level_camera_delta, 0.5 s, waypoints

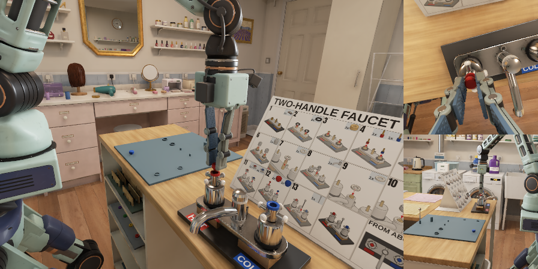R 40 206 464, 1 100 0, 64 -1 -77, 17. Base. Camera 362, 1 31 95, 100 -3 0

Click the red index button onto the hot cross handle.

R499509500500500500491 B500500500
